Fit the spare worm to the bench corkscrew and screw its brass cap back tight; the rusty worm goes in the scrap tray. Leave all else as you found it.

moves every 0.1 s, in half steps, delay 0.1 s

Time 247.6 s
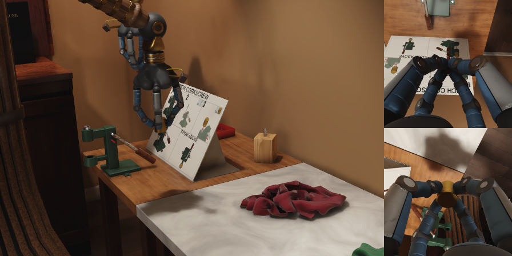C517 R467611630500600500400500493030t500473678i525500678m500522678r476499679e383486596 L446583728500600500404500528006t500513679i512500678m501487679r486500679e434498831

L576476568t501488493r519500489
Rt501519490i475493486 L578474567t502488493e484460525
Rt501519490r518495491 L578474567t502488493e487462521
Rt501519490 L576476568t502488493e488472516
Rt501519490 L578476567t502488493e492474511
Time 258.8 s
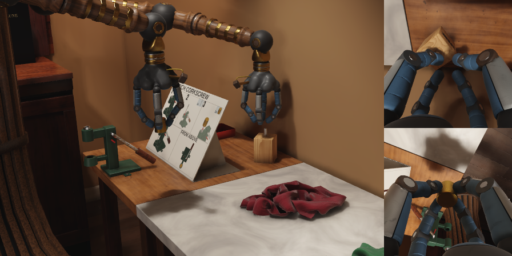C517 R467611629500600500400500493030t500473679i525500678m500522678r476499679e377505587 L556636713499600500404499527029t500524679i524500679m500476679r476500679e466544767

Rt501520489 L512486480
Rt501520489
Rt501520489
Rt501520489
Rt501520489
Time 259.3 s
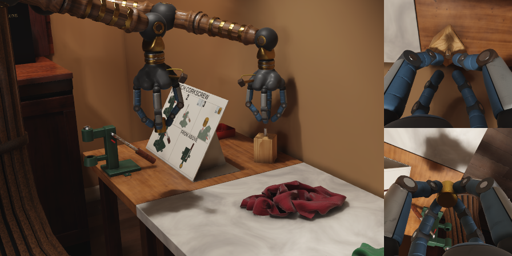C517 R467611630500600500400500493030t500473679i525500678m500522678r476499679e377505587 L559634710500600500404500527029t500524679i524500679m500476679r476500679e467543757

Rt501520489
Rt501520489
Rt501520489 L493496499
Rt501520489
Rt501520489 L493496499
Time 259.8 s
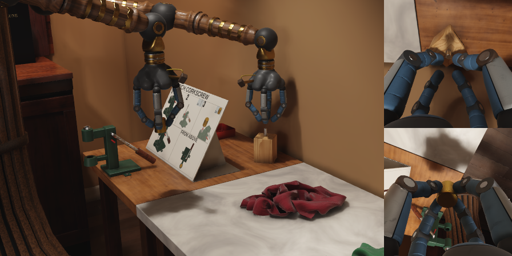C517 R467611629500600500400500493030t500473679i525500678m500522678r476499679e377505587 L559634709500600500404500527029t500524679i524500679m500476679r476500679e467543758

Rt501520489
Rt501520489
Rt501520489 L493498499t500497500i497500500m500503500r504500500
Rt501520489 L492508498t500498499i497500499m500503499r504500499
Rt501520489 L490520499t500494497i491500496m500509496r509500496
Rt501520489 L489532497t500499500i499500500m500501500r502500500
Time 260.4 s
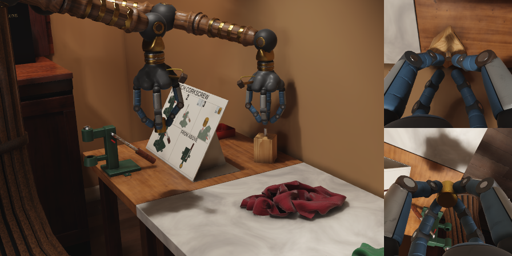C517 R467611630500600500400500493030t500473679i525500678m500522678r476499679e377505587 L558636709500600500404500527025t500522678i522500678m500478678r479500679e467544758

Rt501520489m502489494 L489536497t500497499i495500498m500504498r505500498
Rt501520489 L492534498t500501502i502500502m500498502r499500502
Rt501520489 L494522501t500497501i498500501m500502501r503500501
Rt501520489 L494508501500500500500i499500502m500501502
Rt501520489 L494500501t500495500i497500501m500503501r504500500
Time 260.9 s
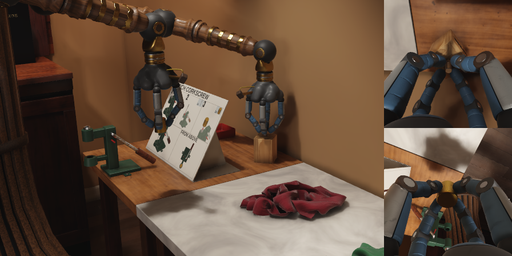C517 R467611630500600500400500493030t500473679i525500678m500522678r476499679e377505587 L558645709500600500404500527019t500519679i518500678m500481678r482500679e466549755

Rt501520489 Lt500495500i495500500m500504500r505500500
Rt501520489 Lt500495500i495500500m500505500r505500500
Rt501520489r519495490 L494494501t500495500i494500500m500505500r500499500
Rt501520489 L496480500t500498500i498500500m500501500r502500499
Rt501520489m502489495 L495462498t500495497i492500495m500508495r510500495
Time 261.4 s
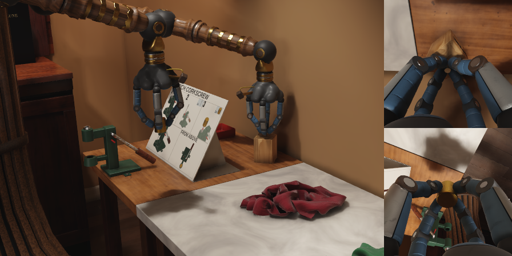C517 R467611630500600500400500493030t500473679i525500678m500522678r476499679e377505587 L558645709500600500404500527009t500513680i514500680m500485680r485500680e466549754

Rt501520489 L495438498t500492494i487500491m500513491r516500491e509468500
Rt501520489 L494420501m500513492
Rt501520489 L496410500t500492495i487499492
Rt501520489 L496416500m499512493
Rt501520489 L495434498t500491495i485499491m499514492r515501491
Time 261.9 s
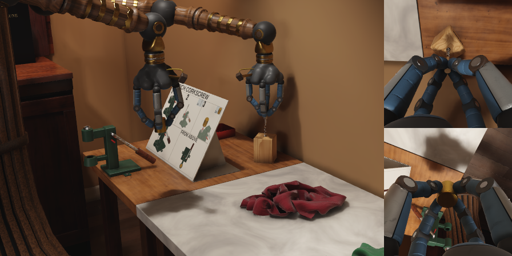C517 R467611630500600500400500493030t500473679i525500678m500523678r476499679e377505587 L558626709500600500404500527007t500512678i513500679m501486678r487500679e467540761

Rt501520489 L496456500t500490494i483499490m499516491r517501490
Rt501520489 L497478499t500491495i485499491m499514492r515501491
Rt501520489 L496492500t500493496i488499493m498511494r513501493
Rt501520489
Rt501520489
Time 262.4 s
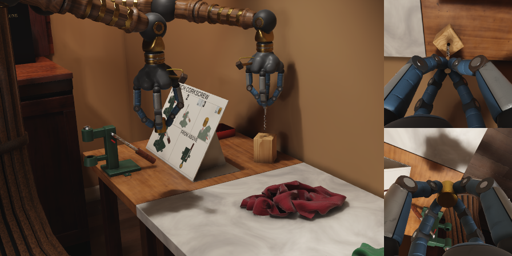C517 R467611630500600500400500493030t500473679i525500678m500523678r476499679e377505587 L558619709500600500404500527007t500512678i513500679m501486678r487500679e468536763

Rt501520489
Rt501520489 L495494498e503494476
Rt501520489 L495490498
Rt501520489e508506507 L496486500e501492477
Rt501520489 L496482500e503488476
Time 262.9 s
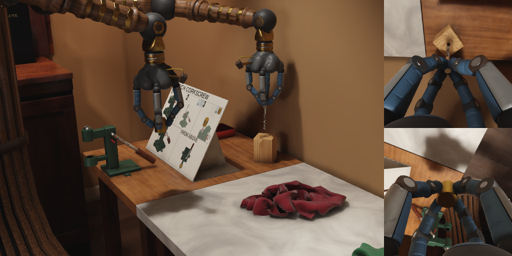C517 R467611630500600500400500493030t500473679i525500678m500523678r476499679e377505587 L557618709500600500404500527007t500512678i513500678m500486678r487500679e468534763

Rt501520489e508502507 L496478500e501486477
Rt501520489e509500509 L496476500e501486477
R497498499t501520489e509498509 L496472500e501482477
Rt501520489e509498509 L496468500e501478477
Rt501520489e509496509 L496466500e501474477
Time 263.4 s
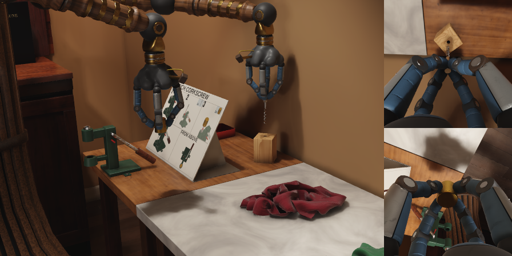C517 R467611630500600500400500493030t500473679i525500678m500523678r476499679e378503587 L558612709500600500404500527007t500512678i513500678m500486678r487500679e468529763

Rt501520489e509496509 L494464501e501470477
Rt501520489e509496509 L493460499e503468476
Rt501520489e510494510 L495458498e500466475
Rt501520489e510494510 L495458498e502464474
Rt501520489e510492510 L496456500e503462476
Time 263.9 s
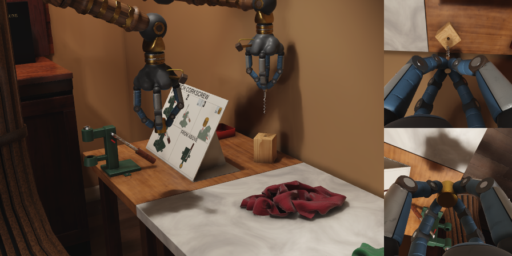C517 R467611629500600500400500493030t500473679i525500678m500523678r476499679e379499588 L558602709500600500404500527007t500512678i513500678m500486678r487500679e468519763

Rt501520489e509494513 L496454500e501462477
Rt501520489e509494513 L496452500e501462477
Rt501520489e509492513 L496450500e501460477
Rt501520489e509494513 L494452501e501462477
Rt501520489e508494514 L494452501e502462474
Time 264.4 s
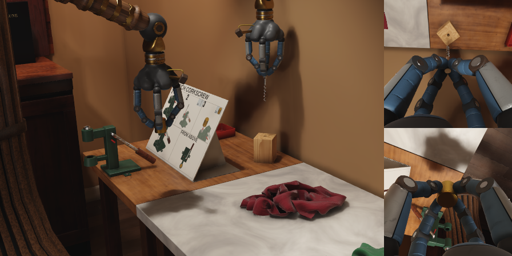C517 R467611630500600500400500493030t500473679i525500678m500523678r476499679e380494590 L558590709500600500404500527007t500512678i513500678m500486678r487500679e468507763

Rt501520489e508494514 L495452498e502460474
Rt501520489e509494516 L495452498e502462474
Rt501520489e509494516 L495454498e502462474
Rt501520489m501489494e507496517 L494458501e502464474
R496496500t501520489e507496517 L494458501e502466474
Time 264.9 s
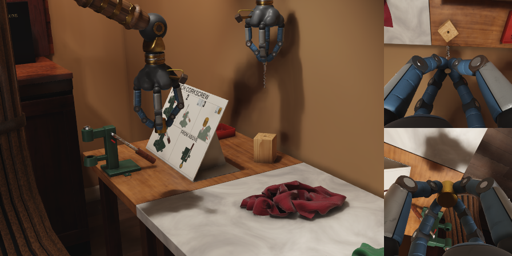C517 R467611630500600500400500493030t500473679i525500678m500523678r476499679e382490592 L558578709500600500404500527007t500512678i513500678m500486678r487500679e468495764

Rt501520489e507496517 L496460500e502468474
Rt501520489i476492487e507496517 L495464498e501470472
Rt501520489e506500515 L495466498e502474474
R497494499t501520489e506500515 L495468498e502478474
Rt501520489e506502515 L494474501e502482474
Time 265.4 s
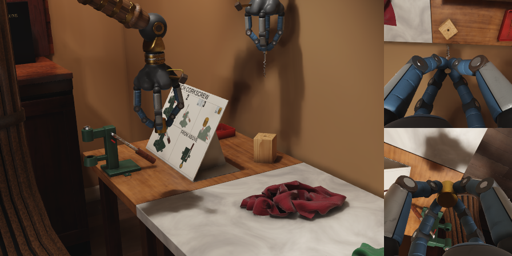C517 R467611629500600500400500493030t500473679i525500678m500522678r476499679e383487594 L558569709500600500404500527007t500512678i513500678m500486678r487500679e468485763

Rt501520489 L494476501e503482476
Rt501520489e505504513 L494480501e502488474
Rt501520489m502489495 L496482500
Rt501520489 L495486498
Rt501520489
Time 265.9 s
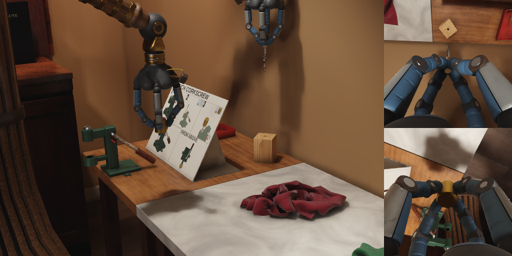C517 R467611630500600500400500493030t500473679i525500679m500523678r476499679e383485596 L558564709500600500404500527007t500512678i513500678m500486678r487500679e468480764

Rt501520489
Rt501520489
Rt501520489
Rt501520489
Rt501520489
Rt501520489 L484498500
Rt501520489 L467502498500502500500
Rt501520489 L444506494
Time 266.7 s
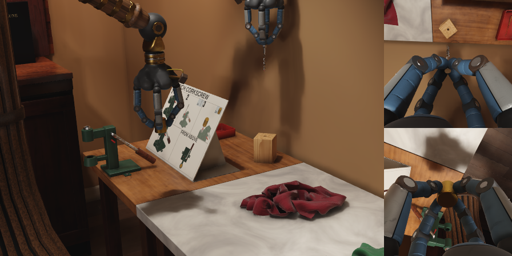C517 R467611630500600500400500493030t500473679i525500679m500523678r476499679e383485596 L557564708500600500404500527007t500512678i513500678m500486678r487500679e468480765

Rt501520489 L420510492500502500500e494506547
Rt501520489 L403516489500502500500
Rt501520489 L393518488500504500500t500492496i486499492m498513493r515502492
Rt501520489 L388520487t500491495i484499491m498515492r517502490
Rt501520489 L388520484499502503500t500489494i482499489m498516490r519502489e485516540
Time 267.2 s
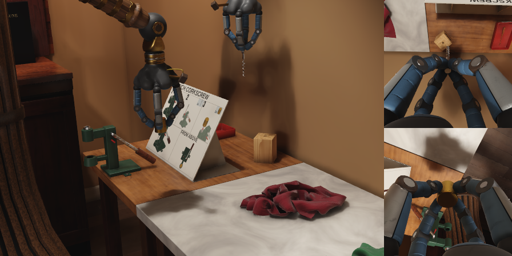C517 R467611630500600500400500493030t500473679i525500679m500523678r476499679e383485596 L536568706501600500404501529007t500513678i513500678m500486678r487500679e464482783

Rt502520489 L388520484499504503500e488514532
Rt502520489 L389520486e488518527
Rt502520489 L388522487499502503500r518501489e487522523
Rt502520489 L388520487499502503500e489520517
R496496500t502520489 L388520487501504502500
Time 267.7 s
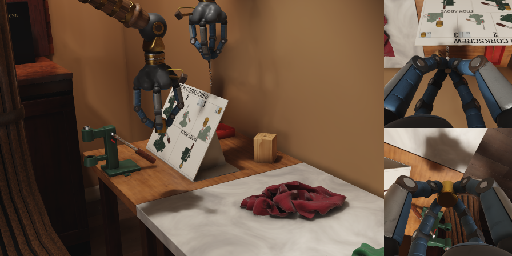C517 R467611629500600500400500493030t500473679i525500679m500523678r476499679e383485596 L506574703501600500405501532006t500512678i513500678m500487678r487501679e460486796

Rt502520489 L389520486501504502500
Rt502520489m501489494 L389520486t500491495i485499492m498513493r516501491
Rt502520489 L390520487499502503500t500490494i484499490m498514491r517501489e494522501
Rt502519489 L390522487501504502500t500489494i483499490m498515491r519501489e496522497
Rt502520489 L389520486501504502500t500490495i484499491m498514492r517501490e498524492
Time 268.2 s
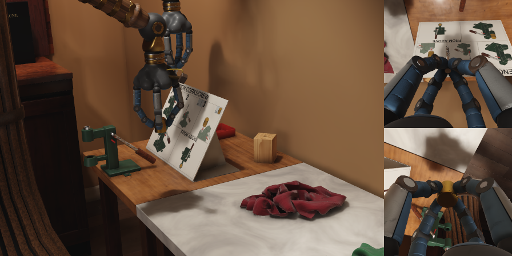C517 R467611629500600500400500493030t500473679i525500679m500522678r476499679e383485596 L476580699500600500406500534006t500512678i513500679m500486678r487501679e457492800

Rt502520489 L389520486501504502500t500492495i486499492m498512493r515501491e498530488
Rt502519489 L389520486i487499493m498511494r514501492e499530485
Rt502519489 L389520486500502500500t500493496i488499493m498510494e500532479
Rt502519489 L389520486500504500500e500534475
Rt502519489 L390520487e500538470
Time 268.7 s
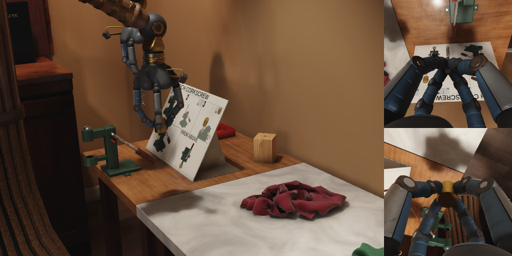C517 R467611630500600500400500493030t500473678i525500679m500523678r476499679e383485596 L446587696501600500407501537007t500513678i513500679m500486678r487501679e456499798

Rt502519489 L389520486499504503500e499540464
Rt502519489 L389522486e498542460
Rt502519490 L390520487501502502500e496548452
Rt502519490 L395520487500504500500e494550451
Rt502519490 L402518488e493546449
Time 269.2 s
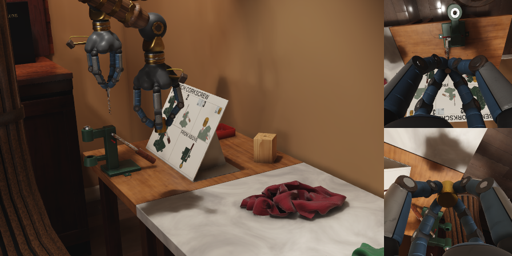C517 R467611630500600500400500493030t500473678i525500679m500523678r476499679e383486596 L417593692500600500408500540007t500513678i513500679m500486678r487501679e455511788

Rt502519490 L420514492501502502500
Rt502519490 L443510495
Rt502519490i476493486 L468504495
Rt502519490 L486500499
Rt502519490 L496500500
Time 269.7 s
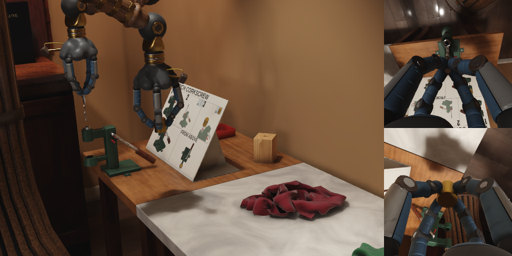C517 R467611629500600500400500493030t500473678i525500679m500523678r476499679e383486596 L399597690500600500409500542007t500513678i513500679m500486678r487501679e453520778

Rt502519489
Rt502519489 L497498499
Rt502519490
Rt502519490
Rt502519490 L497500499
Rt502519490i476492486 L500500500499500498500
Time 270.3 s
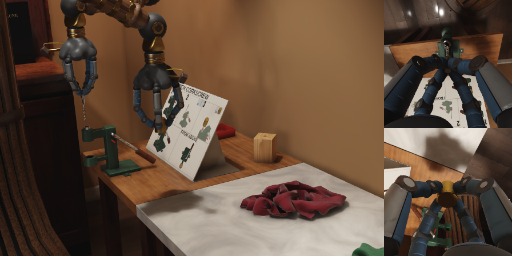C517 R467611629500600500400500493030t500473678i525500678m500523678r476499679e383486596 L398597690499600500409499542007t500513678i513500679m500486678r487501679e453521778

Rt502519490
Rt502519490
Rt502519490
Rt502519490 L495502498
Rt502519490 L495512496
Rt502519490 L496524493
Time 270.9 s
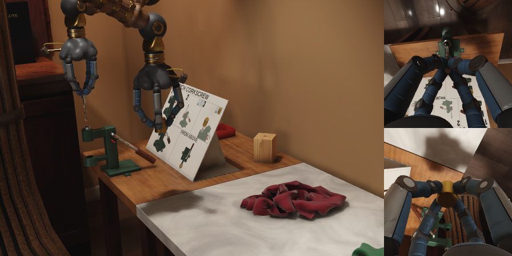C517 R467611630500600500400500493030t500473678i525500678m500522678r476499679e383486596 L399597690500600500409500542007t500513678i513500679m500486678r487501679e453521778

Rt502519490 L495532496
Rt502519490 L495538498
Rt502519490 L496548500
Rt502519490 L496556502t499492495i487500492m499511494e493512499
Rt502519490 L498562501t499490494i485500491m499512493r516501490
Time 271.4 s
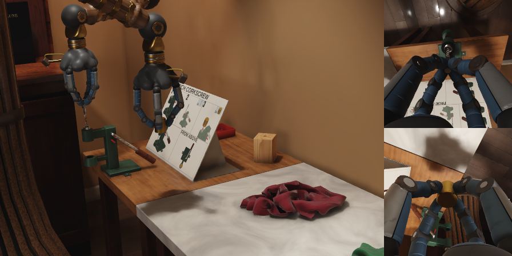C517 R467611630500600500400500493030t500473678i525500678m500522678r476499679e383486596 L398607689500600500409500541007t500513678i513500679m500486678r487501679e451525778

Rt502519490 L497562499t499489494i483500490m499514492r518501489
Rt502519490 L496548500t499489493i482500489m499515491
Rt502519490 L496532500
Rt502519490 L496524500
Rt502519490 L497518499t499493496i488500493m499510495r513501493
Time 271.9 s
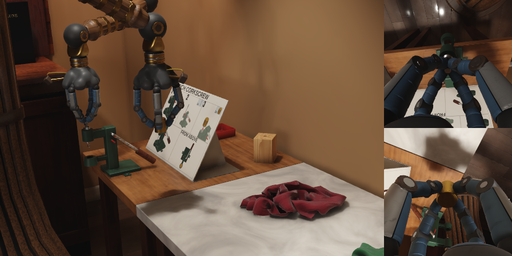C517 R467611630500600500400500493030t500473678i525500678m500522678r476499679e383486596 L399622689500600500409500541006t500512678i513500678m500486678r487500679e448529778

Rt502519490 L497508499t499493496
Rt502519490 L495502498t499493496
Rt502519490 Lt499493496r514501492
Rt502519490 Lt499492496i487500493m499511494r515501492
Rt502519490 Lt500494497i490500495m499508496r511501494
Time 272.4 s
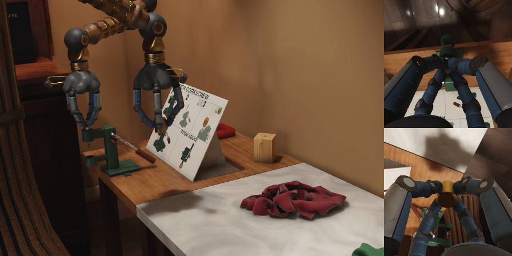C517 R467611630500600500400500493030t500473678i525500678m500522678r476499679e383486596 L399624690500600500409500541007t500512678i513500678m500486678r487500679e447530778

Rt502519490 Lt500498499i497500499m500502499r503500499
Rt502519490 Lt500501500i501500500m500499500r499500500
Rt502519490m502489495 Lt500501500m500499500r499500500
Rt502519490 Lt500502499i502500499m500498499r498500499
Rt502519490 Lt500503499i502500499m500498499r498500499
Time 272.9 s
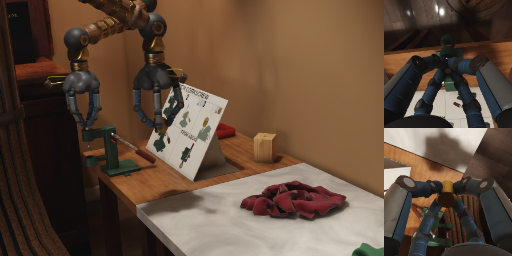C517 R467611630500600500400500493030t500473678i525500678m500522678r476499679e383486596 L398624689500600500409500541010t500514679i514500679m500484679r485500680e447530778

Rt502519490 Li503500500m500497500r497500500
Rt502519490 Lr498500500
Rt502519490 L498496501t500503501i504500501m500497501r495500500
Rt502519490 L497482499t500507501i507500500m500494500r493500500
R494496501t502519490 L497464499
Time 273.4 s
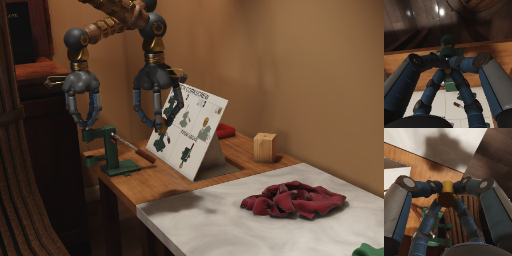C517 R467611629500600500400500493030t500473678i525500678m500523678r476499679e383486596 L398624689500600500409500542017t500517678i518500679m500481679r482500679e447530778

R483496511500494500500t502519490 L498446501i505500500e516476496
R470496521500486500500t502519490 L502438504t500502500
R456496536500478500500t502519490 L514448513
R443494545500470500500t502519490e497484490 L526464527
R432494555500466500500t502519490e498480492 L546480543
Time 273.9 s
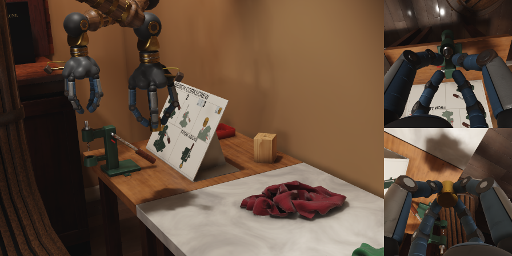C517 R461611634500600500401500484030t500473678i525500678m500523678r476499679e382484594 L400611691500600500409500542029t500524679i524500679m500476678r476500679e450524780

R428494560500464500500t502519490e499484494 L561490558
R426496561500462500500t502519490e501488497 L571494566
R428496560501462502500t502519490m501489494e504490503 L573494570
R430494559501464502500t502519490e506490506 L574494569
R427496558501464502500t502519490e508492510 L575494566
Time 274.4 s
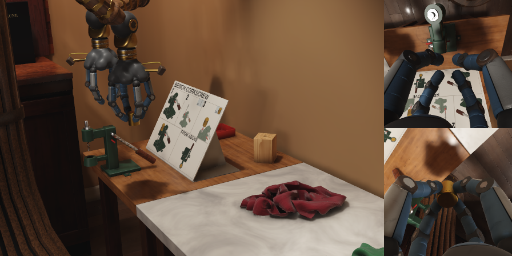C517 R443610651501600500413500451030t500473678i525500678m500523678r476499679e382477592 L417608706500600500409500542029t500524679i524500679m500476678r475500679e451509800

R425496559501462502500t502519490e509492513 L575494566
R427494558501462502500t502519490e510492515 L574494569
R428496560500464500500t502519490e513494520 L574494569
R426496561500464500500t502519490e515496524 L573494567
R426496561501462502500t502519490e515498524 L566494562
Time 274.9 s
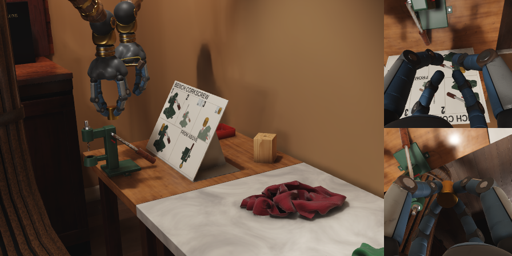C517 R424609667501600500436500423030t500473678i525500678m500522678r476499679e384474596 L439607725500600500409500542029t500524679i524500679m500476678r475500679e446492819

R428496560501462502500t502519490e517502532 L557494553
R429496557501464502500t502519490e517500532 L542494539
R431496556501464502500t502519490e519500535 L527496524
R439506547501468502500t502519490e518512536 L509500509
R456512536500474500500t502519490e515510531
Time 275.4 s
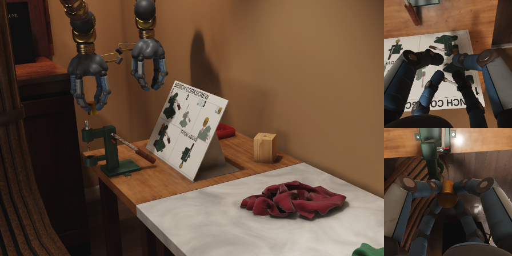C517 R405609684500600500467500406030t500473678i525500678m500522678r476499679e389473604 L453606738500600500409500542029t500524679i524500679m500476678r475500679e442483827

R472528520500482500500t502519490
R486540508500488500500t502519490 L496500500
R496540500500492500500t502519490
R497532499502494499500t502519490
R497516499t502519490
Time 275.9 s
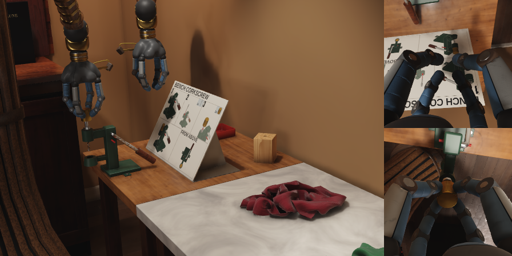C517 R399617689500600500483500401030t500473678i525500678m500522678r476499679e391479610 L454606738500600500409500541029t500524679i524500679m500476678r475500679e442483827

R496502497500500500500t502519490
Rt502519490
Rt502519490
R496500500t502519490
R496508500t502519490
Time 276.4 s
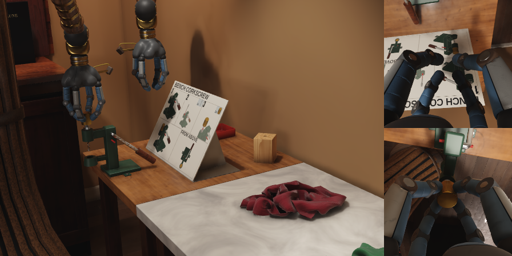C517 R399619689500600500484500401030t500473678i525500678m500522678r476499679e391481610 L454606738500600500409500541029t500524679i524500679m500476678r475500679e442483827

R496514497499498498500t502519490
R496514497t502519490
R497512499t502519490
Rt502519490
R497500499t502519490
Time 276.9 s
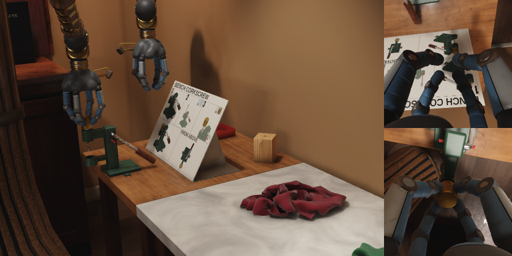C517 R399623689500600500485500401030t500473678i525500678m500522678r476498679e391484611 L454606738500600500409500541029t500524679i524500679m500476678r475500679e442483827

Rt502519490
Rt502519490
R497500499502510499500t502519490m502490495
R497500499502548499500t502519490
R497500499500586500500t502519490e479544475
R500500500500602500500t502519490
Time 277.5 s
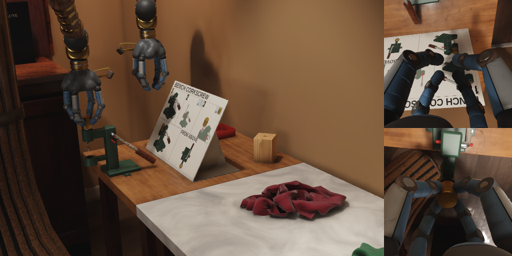C517 R399623689500600500470500405030t500473678i525500678m500522678r476499679e390486609 L454606738500600500409500541029t500524679i524500679m500476678r475500679e442483827

R500500500499604498500t502519490
R499500498499604498500t502519490
R501500497499608498500t502519490i476493486m501489495
R501500497499608498500t502519490e461560476
R501500497499608498500t502519490
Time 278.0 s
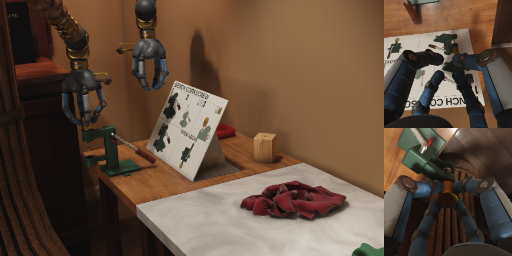C517 R398623690500600500404500473030t500473678i525500678m500523678r476499679e381502600 L454606738500600500409500541029t500524679i524500679m500476678r475500679e442483827

R501500497499608498500t502519490
R500500496499610498500t502518490e456566486
R500500496499610498500t502518490
R500500496499608498500t502518490i475493485
R500500496499608498500t502518490i476492486
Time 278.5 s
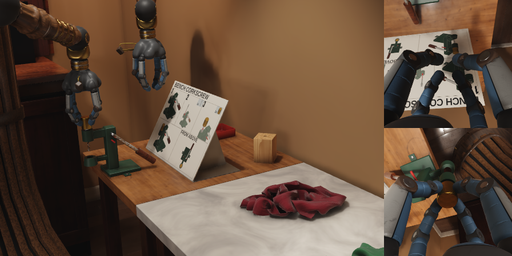C517 R399623690500600501428499569030t500473678i525500678m500523678r476499679e368520595 L454606738500600500409500541029t500524679i524500679m500476678r475500679e442483827

R497500495497608499500t502518490e449566507
R497500495498608501500t502518490
R497500495500608500500t502519490m502488494
R495500496499610498500t502518491
R495500496497610499500t502518491e442568532
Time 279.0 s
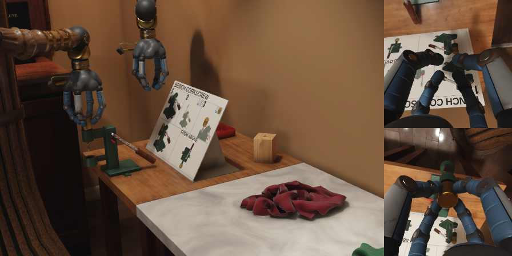C517 R399623690500600501522499598030t500474678i525500678m500523678r476499679e352539597 L454606738500600500409500541029t500524679i524500679m500476678r475500679e442483827

R494500497498608501500t502518491
R494500497498608501500t502518491m501487494
R495500498498608501500t502518490i476493486
R493500499500608500500t502518490e439560559
R493500499500608500500t502518490r519493490
